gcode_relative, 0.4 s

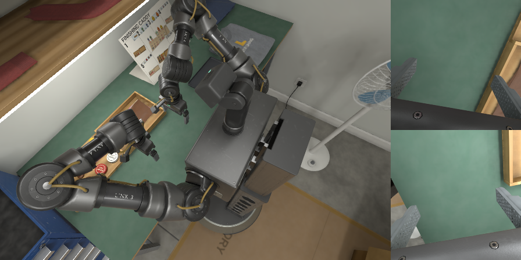R 335 -39 167, 0 0 -100, 99 -10 0, 110. L 355 167 164, 0 0 -100, 100 -9 0, 108. Base. Camera -6 322 958, 25 -38 -89, -87 -49 -4

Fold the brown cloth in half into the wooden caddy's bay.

T1 G91 G1 X-6.0 Y0.9 Z1.4
T2 G91 G1 X-6.5 Y1.1 Z1.8
